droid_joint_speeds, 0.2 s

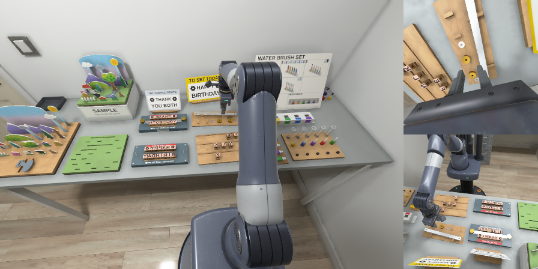R joints 1 55 54 0 71 93, 649 -10 89, 0 0 -100, 100 -8 -1, 32. Torso joints 486. Base. Camera 17 148 685, 62 -5 -78, -7 -100 0

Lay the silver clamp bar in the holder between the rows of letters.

[0.29, 0.37, -0.57, 0.01, 0.17, -0.25, 0.71, 0.000, 0.000, 0.000, 0.00]
